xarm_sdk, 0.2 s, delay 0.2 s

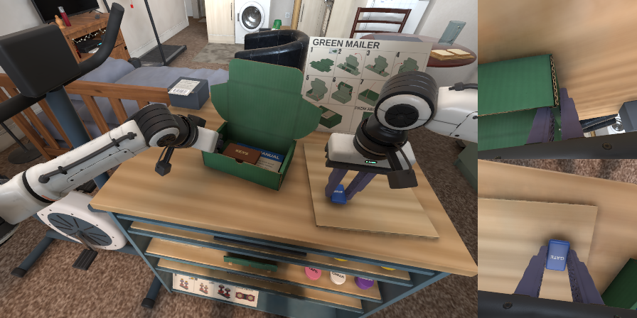R 476 -196 34, 17 -2 -98, 11 99 0, 33. L 629 115 31, 68 -25 -69, 34 94 0, 9. Base. Head 5 44. Camera 152 7 432, 72 6 -69, 9 -100 0
right.set_servo_cartesian([476.3, -196.1, 33.8, 180.0, 10.0, 173.9])
right.set_gripper_position(218)
left.set_servo_cartesian([629.3, 115.3, 30.5, -179.8, 46.0, 160.3])
left.set_gripper_position(61)
base.move(0.0, 0.0, 0.0)
head.move(5.1, 43.9)

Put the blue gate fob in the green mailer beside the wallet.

right.set_servo_cartesian([476.8, -196.0, 76.7, 180.1, 9.9, 173.9])
right.set_gripper_position(92)
left.set_servo_cartesian([629.7, 115.9, 28.1, -179.8, 45.8, 160.5])
left.set_gripper_position(52)
